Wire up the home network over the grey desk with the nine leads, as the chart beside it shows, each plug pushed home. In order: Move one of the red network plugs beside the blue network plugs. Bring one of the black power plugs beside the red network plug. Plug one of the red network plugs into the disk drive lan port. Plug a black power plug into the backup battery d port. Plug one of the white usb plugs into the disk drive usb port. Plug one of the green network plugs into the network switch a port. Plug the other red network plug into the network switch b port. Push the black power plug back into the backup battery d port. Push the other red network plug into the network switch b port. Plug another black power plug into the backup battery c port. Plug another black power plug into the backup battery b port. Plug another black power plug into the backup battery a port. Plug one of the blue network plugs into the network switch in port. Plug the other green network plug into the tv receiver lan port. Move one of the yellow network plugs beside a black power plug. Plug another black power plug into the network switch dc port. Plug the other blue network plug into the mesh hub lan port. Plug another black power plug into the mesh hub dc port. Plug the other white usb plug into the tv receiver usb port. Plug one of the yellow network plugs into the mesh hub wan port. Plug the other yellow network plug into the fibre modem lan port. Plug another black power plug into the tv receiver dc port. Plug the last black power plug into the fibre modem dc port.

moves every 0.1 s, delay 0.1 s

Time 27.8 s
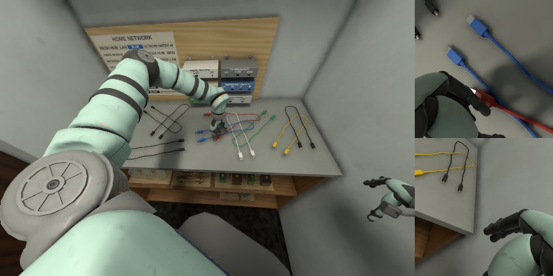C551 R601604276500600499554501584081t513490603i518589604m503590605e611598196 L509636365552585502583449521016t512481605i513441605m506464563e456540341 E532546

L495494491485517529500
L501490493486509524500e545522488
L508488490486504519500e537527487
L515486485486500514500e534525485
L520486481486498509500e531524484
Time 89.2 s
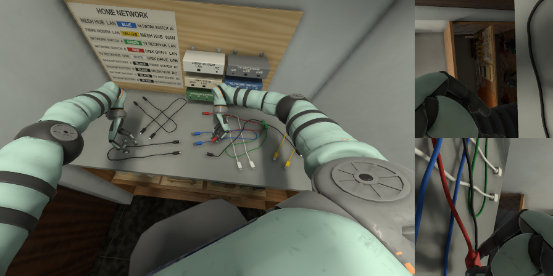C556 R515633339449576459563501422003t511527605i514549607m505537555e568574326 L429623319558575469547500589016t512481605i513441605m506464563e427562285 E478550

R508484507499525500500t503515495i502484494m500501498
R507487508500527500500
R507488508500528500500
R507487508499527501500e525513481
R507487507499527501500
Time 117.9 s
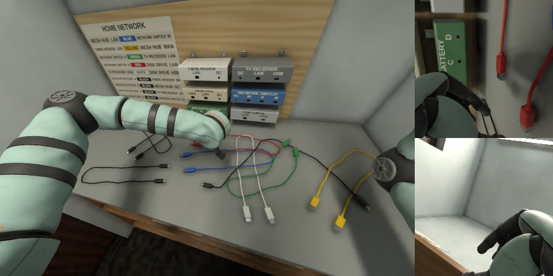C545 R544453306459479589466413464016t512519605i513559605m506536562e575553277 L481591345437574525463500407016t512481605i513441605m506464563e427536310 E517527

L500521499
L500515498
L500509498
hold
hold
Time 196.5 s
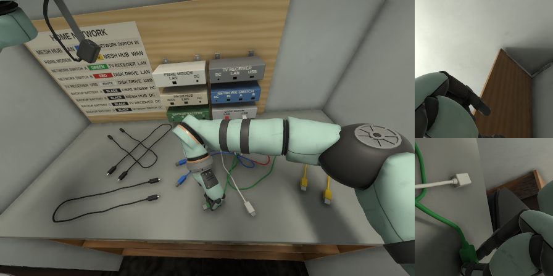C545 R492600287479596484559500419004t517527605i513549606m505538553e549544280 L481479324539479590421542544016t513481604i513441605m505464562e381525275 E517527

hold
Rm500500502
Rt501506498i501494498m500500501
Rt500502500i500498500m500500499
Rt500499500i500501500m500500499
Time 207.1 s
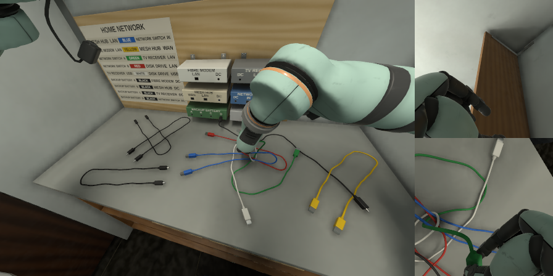C544 R520566319515555582454577457002t514527604i514547606m506537553e589531270 L481480325539479590421542544016t513481604i513441605m505464562e380525275 E517527

R511491516509522483500
R512494518509521482500
R512496518508520481500
R513499519506520481500
R513502520505519481500
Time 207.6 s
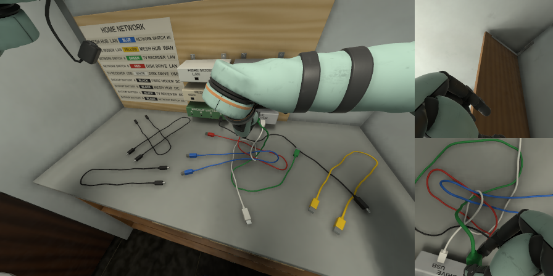C544 R528561329562527574472595489002t514527604i514547606m506537553e571517273 L481480325539479590421542544016t513481604i513441605m505464562e381525275 E517527

R513505521504517482500e454502505
R513507522503514484500
R510510520501508490500
R507513516500503496500
R506513513t500510497m500501499
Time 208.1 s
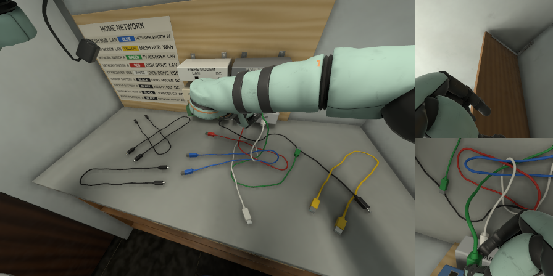C545 R535564341585501553499600500002t514527604i514547606m506537553e550519275 L481479324539479590421542544016t513481604i513441605m505464562e381525274 E517527

R505510510
R503506505
hold
hold
hold
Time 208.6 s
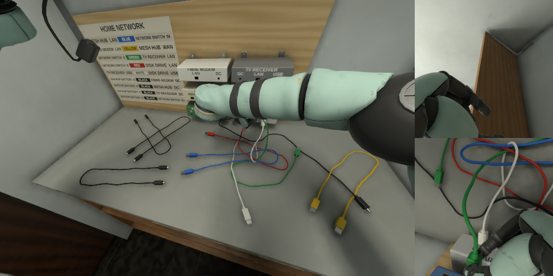C545 R537568346585500553501600500003t514527604i514547606m506538552e548525277 L481479324539479590421542544016t513481604i513441605m505464562e381525274 E517527

R502498502498499500500
R503499506496498500500
R504499507496498500500
R503499507496498500500
R503498506
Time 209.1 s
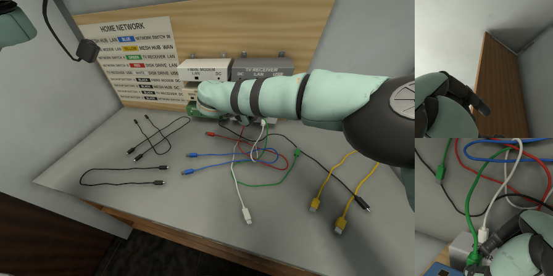C545 R538569350584503555501600494003t514527604i514547606m506538552e547526277 L481479324539479590421542544016t513481604i513441605m505464562e381525274 E517527

R502498505
R502498503500499500500
R502498502
R502499501
R501499501
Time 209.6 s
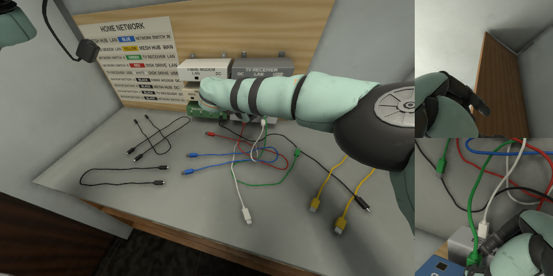C545 R538569353583504556501600492003t514527604i514547606m506538552e546528278 L481479324539479590421542544016t513481604i513441605m505464562e381525274 E517527

R501498501
R502498501
hold
hold
hold
R502499500t500517494i503481492m500500501
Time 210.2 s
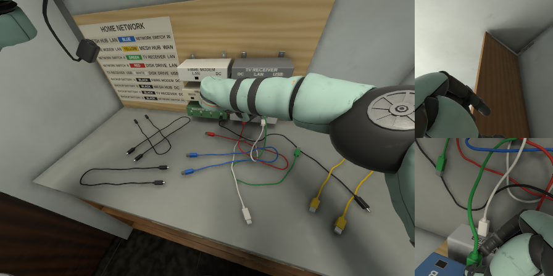C544 R539569354583504556501600492002t514527604i514547606m506538552e545529278 L481479324539479590421542544016t513481604i513441605m505464562e381525275 E517527

R502498502t501527488i505472485
R502498502t502529486i506471483
R503498502i505471483
R504498504
R503498504
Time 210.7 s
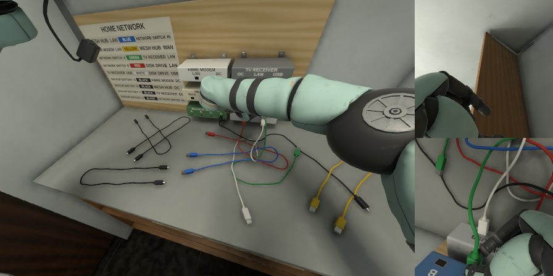C544 R539569355583504556501600492001t514528604i514546606m506538553e545530278 L481479324539479590421542544016t513481604i513441605m505464562e381525275 E517527

R503497503
R504498503
R503498503
R503498503
hold
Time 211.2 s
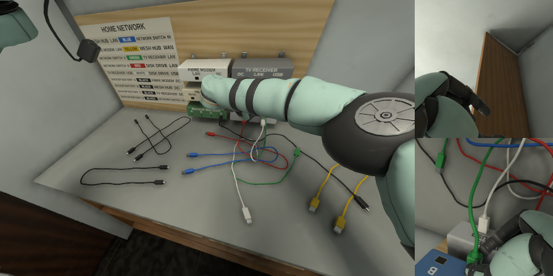C544 R539569356583504556501600492001t514529604i514547606m506538553e544531279 L481479324539479590421542544016t513481604i513441605m505464562e381525275 E517527

hold
R504498503t501528486i506469481m500500499
R505498504t501529485i506468480
R505498505
R506498506
R505498505
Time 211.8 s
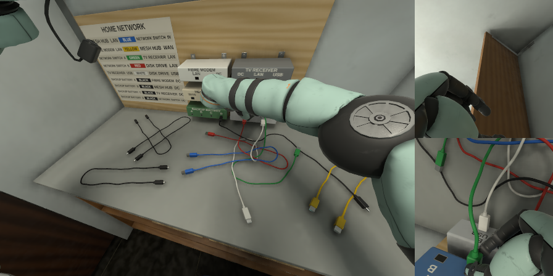C544 R540569357583504556501600492001t514529604i514546606m506538552e543532279 L481479325539479590421542544016t513481604i513441605m505464562e381525275 E517527

hold
R505498504
hold
Rt502530485
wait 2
R504498501
R502498499
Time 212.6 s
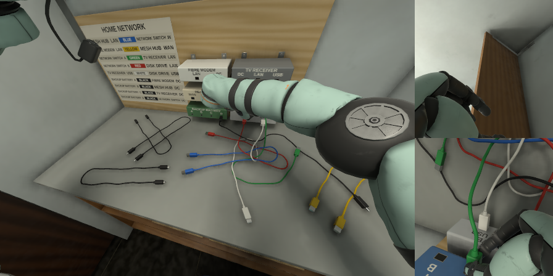C544 R540569357583504556501600492001t515529604i514547606m506538552e543532279 L481479325539479590421542544016t513481604i513441605m505464562e381526276 E517527

R501498497
R500498495
R500498495
hold
hold
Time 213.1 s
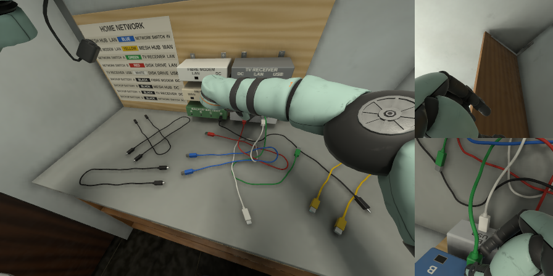C545 R539569356583503556501600493001t514529604i514546606m506538552e544530278 L481479324539480590421542544016t513481604i513441605m505464562e381525274 E517527

Rt503524490i505475487
Rt501508498i501491497
Rt500499500i500501500
Rt500499500i500501500
Rt500499500i500501500
Rt500498499i500501499
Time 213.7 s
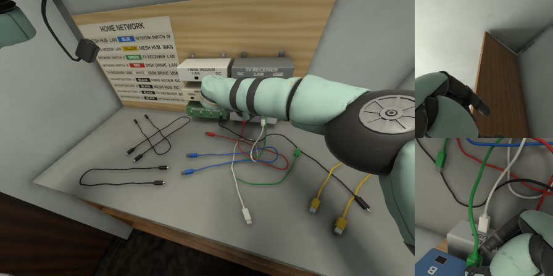C545 R539569355583504556501600493005t513526604i513549606m506538552e544530278 L481479324539479590421542544016t513481604i513441605m505464562e381525274 E517527

Rt501495499i500506499m500500501
Rt500491500i500512499m500500502
Rt500494501i500510500m500499506
Rt499497501i499505500m500500505
Rm500500505
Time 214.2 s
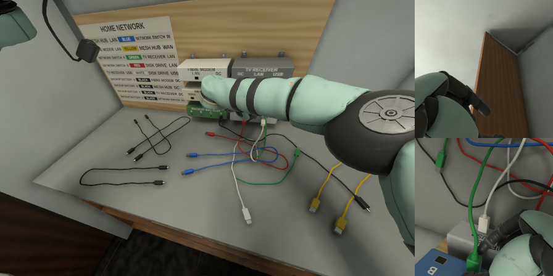C545 R539569355583504556501600493017t513519604i513560605m506537556e544530278 L481479324539479590421542544016t513481604i513441605m505464562e381525274 E517527

Rm500500504e500507501
Rt500501500m499499504e502514504
Re504517504
R501499498e502516504
R495499497e495512502
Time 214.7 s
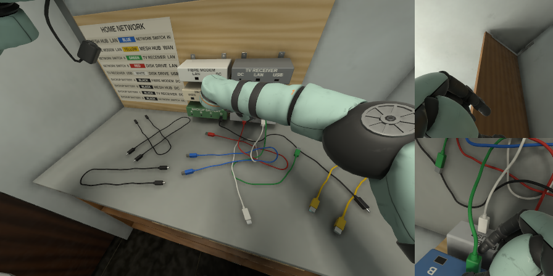C544 R539569355583504556500600492016t513519605i512560605m505536562e546534279 L481480324539479590421542544016t513481604i513441605m505464562e381525275 E517527

R488499496e485506500
R480498490e481498498
R473498482
R479498484500500500500
R493498492
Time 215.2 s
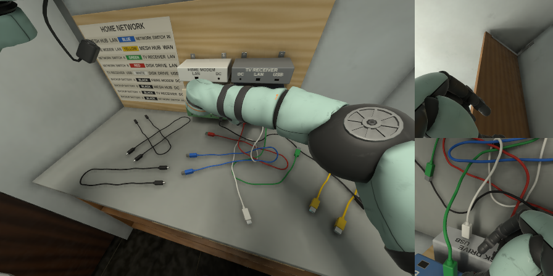C544 R529569351583503556501600493016t513519605i512560605m505536562e541534278 L481479324539479590421542544016t513481604i513441605m505464562e381525275 E517527

hold
hold
hold
hold
hold
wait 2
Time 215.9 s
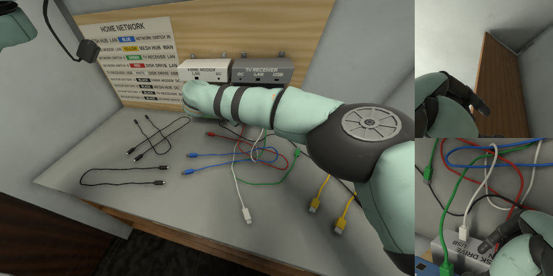C544 R528569350583504556501600492016t513519605i512560605m505536562e540534278 L481479324539479590421542544016t513481604i513441605m505464562e381525275 E517527

Re499509502
R500499498
R498499496
R495498494
R494498493
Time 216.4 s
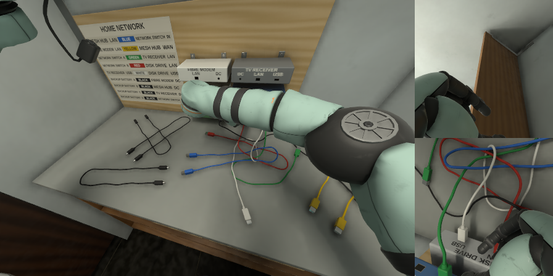C545 R527569349583504556501600492016t513519605i512560605m505536562e540535278 L481479324539479590421542544016t513481604i513441605m505464562e381525275 E517527

R495498493
R497499496
hold
hold
hold
hold
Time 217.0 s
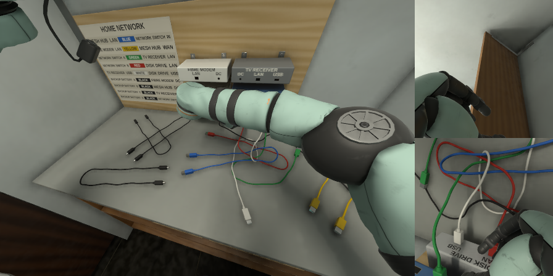C545 R525569348583504556501600492016t513519605i512560605m505536562e539535278 L481479324539479590421542544016t513481604i513441605m505464562e381525275 E517527

hold
R502497498
hold
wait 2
R501492496499502504500
R502483493497505509500
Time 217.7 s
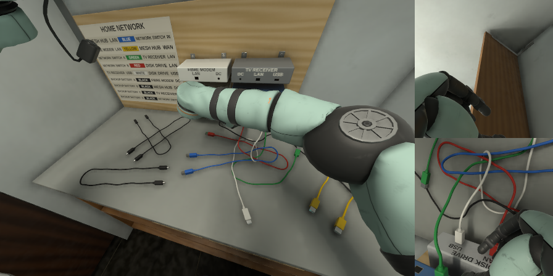C545 R525568348583504555500600492016t513519605i512560605m505536562e539534278 L481479324539479590421542544016t513481604i513441605m505464562e381525275 E517527

R503473490495509514500e500490498
R505466489494512518500e500489497 L501499498500499500500
R506463488493512520500e499485496 L503506500498496499500
R504472490495509515500e497489496 L504512503496494499500
R503488495499504507500 L503507502497496500500
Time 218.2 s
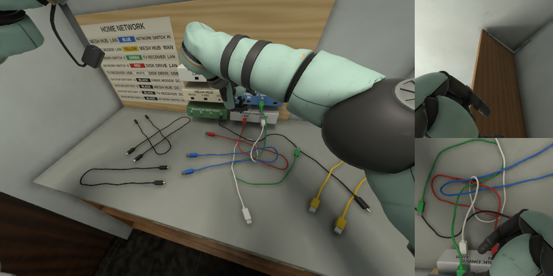C544 R527554342586536538468593485016t513519605i512560605m505536562e541526277 L481482325535481592419544540016t513481604i513441605m505464562e381526275 E517527

L501501499
hold
hold
R504493496499503504500
R507487494498507510500
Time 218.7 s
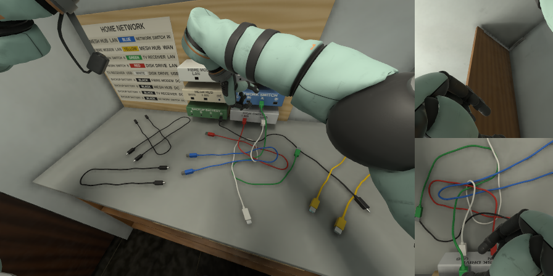C544 R527552342585539535464592485016t513519605i512560605m505536562e542525276 L481484326533483593418544537016t513481604i513441605m505464562e381526276 E517527

R510483493498509514500e505486496
R513481492498511517500e510484496
R514477491499512520500e515486497
R515476490500513522500
R516476489501513523500
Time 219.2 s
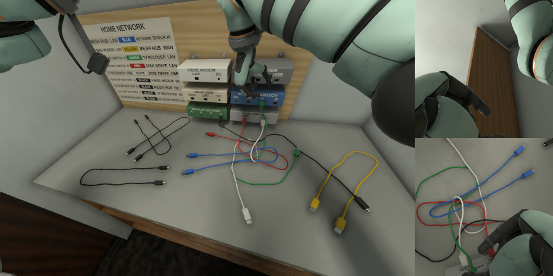C544 R533543338573566518434575493016t513520605i512560605m505536562e548518275 L481484326533483593418544537016t513481604i513441605m505464562e381526276 E517527

R517476489501513522500
R517476490503513522500
R516477489504512522500
R517477488505512522500
R517476488507512522500
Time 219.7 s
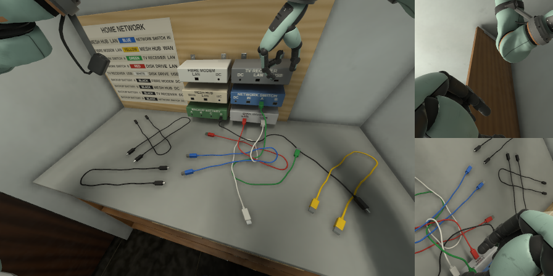C544 R540531333542590508410540515016t513520605i512560605m505536562e569516272 L481484326533483593418544538016t513481604i513441605m505464562e381526276 E517527

R517477488508511521500
R517478488509511520500
R516478488510511520500
R516477488511510519500
R516478488512509518500
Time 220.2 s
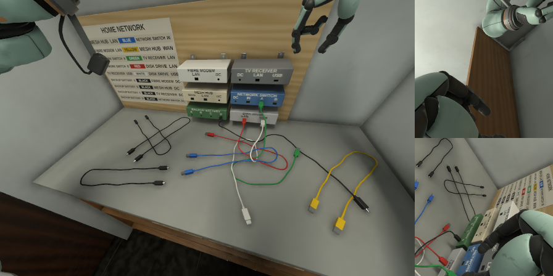C544 R548519327507598520408498539016t513520605i512560605m505536562e590526268 L481484326533483593418544538016t513481604i513441605m505464562e381526276 E517527

R515478487514509517500
R515479487514509516500e514529496
R515479488515509515500e511528497
R514479488516508514500
R514479487517508513500
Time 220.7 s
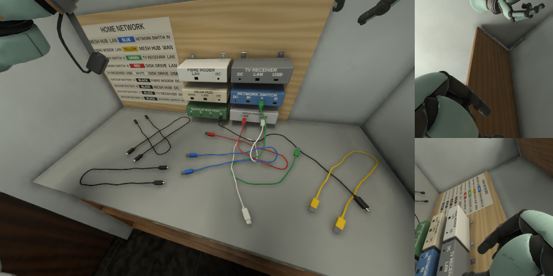C545 R555506322483586548423458548016t513520605i512560605m505536562e600540264 L481483326533483593418544537016t513481604i513441605m505464562e381526276 E517527

R514479487517508512500
R513480487518507511500
R513480488519506510500
R513480488519506509500
R512480489519507507500
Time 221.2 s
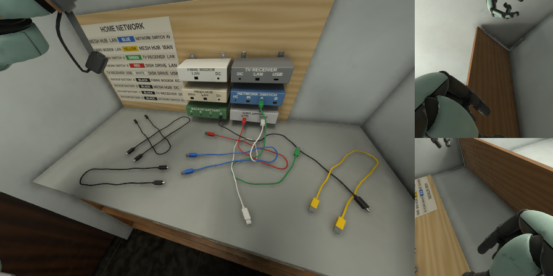C544 R563494316476559577441428537016t513520605i512560605m505536562e603552262 L481483326533483593418544537016t513481604i513441605m505464562e381526276 E517527

R512480489520507506500
R512480488520506505500
R513480488521505504500
R512480489521505503500
R512481490520505502500
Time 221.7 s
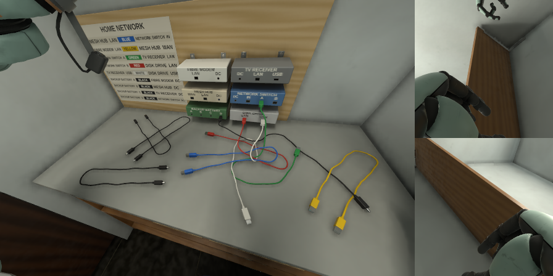C544 R570482311481523596453413511016t513520605i512560605m505536562e601562263 L481483326533483593418544537016t513481604i513441605m505464562e381526276 E517527

R511482491518504501500
R509484492515504500500
R507487493512503499500
R506490494510502499500
R503494496
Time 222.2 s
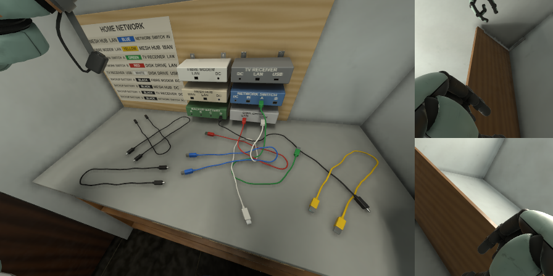C545 R575473307488494599453413489016t513520605i512560605m505536562e596567265 L481483326533483593418544537016t513481604i513441605m505464562e381526276 E517527

R501497498502501500500
hold
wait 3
R499499499
hold
hold
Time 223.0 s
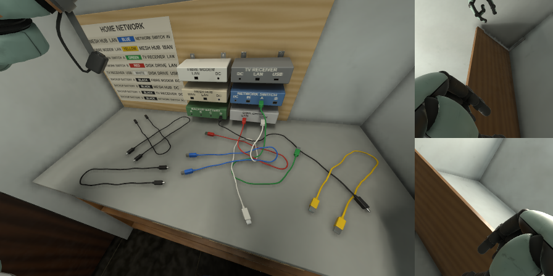C545 R576472306489491599453413487016t513520605i512560605m505536562e595567266 L481483326533483593418544537016t513481604i513441605m505464562e381526276 E517527

hold
L502506501498497499500
L504514504496493498500
L506524507492489498500
L507533510489486498500
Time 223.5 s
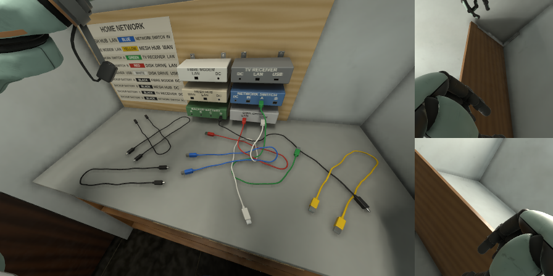C544 R576472306489491599453413487016t513520605i512560605m505536562e595567266 L482488327526487596417547529016t513481604i513441605m505464562e382527278 E517527

L508538511488484498500
L509541512487483498500
L510544513486483498500
L510545514486483498500e536517533
L509544514486483499500
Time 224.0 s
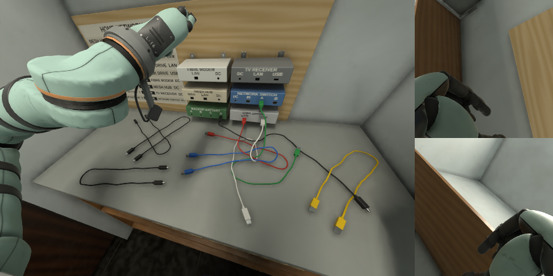C545 R576473306489491599453413487016t513520605i512560605m505536562e595567266 L485512335496511599416553491016t513481604i513441605m505464562e394534294 E517527

L509544514485483499500
R499499498 L509545515485483500500
L510545515485483500500
L510546515484483500500e538527516
L509545516484484500500e535525511
